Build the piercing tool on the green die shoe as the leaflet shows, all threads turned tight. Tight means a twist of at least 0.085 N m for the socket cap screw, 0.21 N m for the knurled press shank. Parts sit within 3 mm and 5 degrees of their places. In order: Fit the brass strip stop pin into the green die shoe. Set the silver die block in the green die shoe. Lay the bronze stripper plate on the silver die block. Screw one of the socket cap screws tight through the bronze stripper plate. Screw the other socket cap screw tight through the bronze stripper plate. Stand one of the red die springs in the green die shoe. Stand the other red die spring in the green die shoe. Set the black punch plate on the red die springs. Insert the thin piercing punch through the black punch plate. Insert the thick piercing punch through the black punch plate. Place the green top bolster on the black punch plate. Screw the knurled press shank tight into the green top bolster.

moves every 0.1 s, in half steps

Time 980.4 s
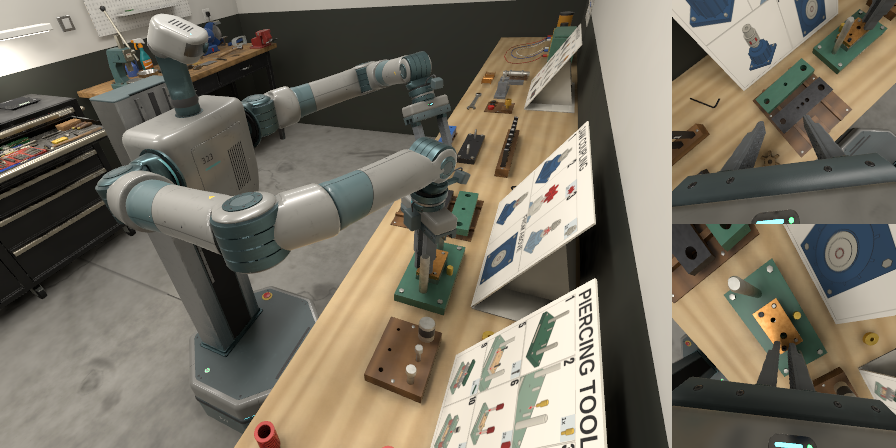C536 R537644398500600501546501411015e463577356 L565626487522589460413500451071e519590590

R497498500500346500500
R497498500500344500500
R497498500502344499500
R497498500502344499500
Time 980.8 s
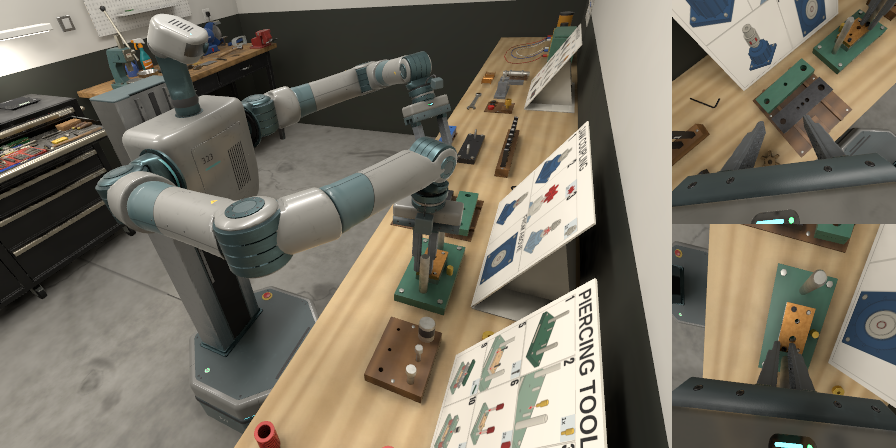C536 R537644398499600500596501472015e463579356 L565626487522589460413500451071e519590590

R496498498502346499500
R497498500502346499500
R497498500502346499500
R497498500499344498500
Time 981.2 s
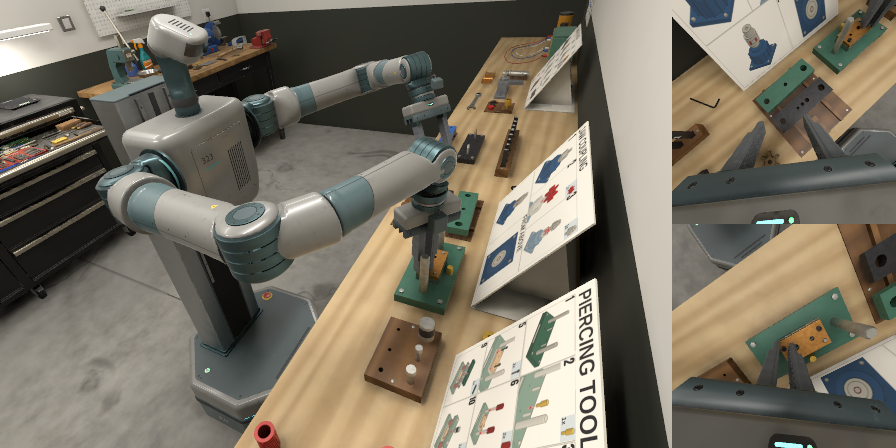C536 R537644398500600501587500550015e463582355 L565626487522589460413500451071e519590590

R497498500499344498500
R497498500499352498500
R497498500500390500500
R497498500500434500500
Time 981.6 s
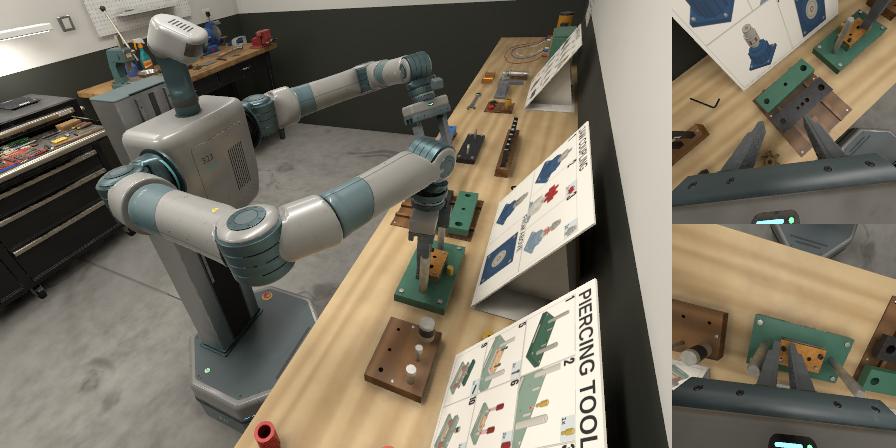C536 R537644398500600500529500596015e463583355 L565626487522589460413500451071e519590590

hold
R497498500500490500485
hold
hold
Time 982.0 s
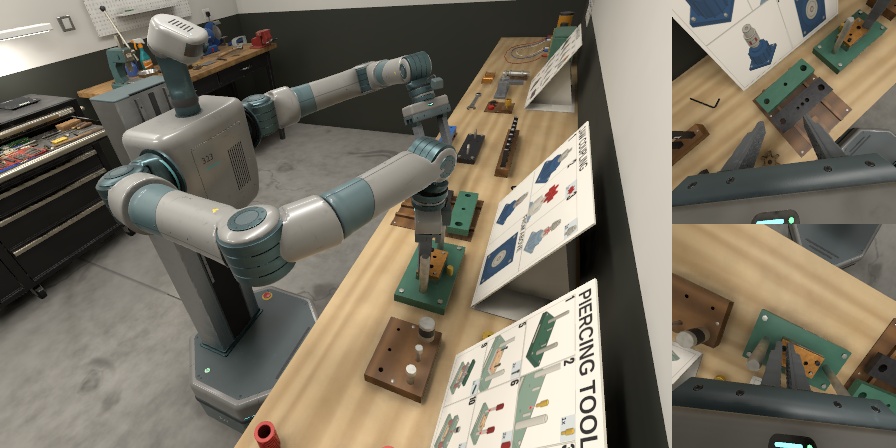C536 R537644398500600500516500599008e463583355 L565626487522589460413500451071e519590590

hold
R497498500500506500500
R497498500500544500500e504496505
R497500500500588500500
R497500500500624500500
